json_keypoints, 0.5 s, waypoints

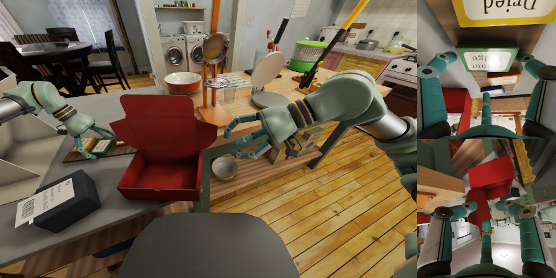R 384 -69 1021, 11 77 -63, -66 52 53, 39, tips 0 -28 147, 24 14 147, -24 14 147. L 527 431 876, 2 -39 -92, 84 51 -19, 116, tips 0 66 146, 57 -33 147, -57 -33 147. Base. Head 0 42. Camera 109 1 1285, 74 0 -67, 0 -100 0
{"right": {"points": [371.0, -162.1, 1095.7, 403.3, -84.8, 1004.9, 364.1, -53.8, 1036.5], "thumb": [0.0, -27.7, 146.6], "index": [24.0, 13.7, 146.5], "middle": [-23.6, 13.7, 146.6]}, "left": {"points": [523.8, 477.4, 987.1, 583.6, 466.0, 863.3, 469.9, 396.2, 889.6], "thumb": [0.0, 66.0, 146.3], "index": [57.2, -32.9, 146.7], "middle": [-57.1, -33.0, 146.8]}, "base": [0.0, 0.0, 0.000], "head": [0.000, 0.734]}

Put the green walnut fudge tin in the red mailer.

{"right": {"points": [371.0, -162.2, 1095.6, 403.5, -84.9, 1004.7, 364.0, -53.8, 1036.6], "thumb": [0.0, -27.8, 146.6], "index": [24.3, 14.0, 146.6], "middle": [-23.9, 14.0, 146.7]}, "left": {"points": [525.0, 476.6, 988.1, 575.3, 459.4, 866.4, 480.1, 401.0, 888.6], "thumb": [0.0, 54.7, 147.3], "index": [46.9, -26.7, 146.7], "middle": [-46.9, -26.9, 146.8]}, "base": [-0.1, 0.1, 0.000]}
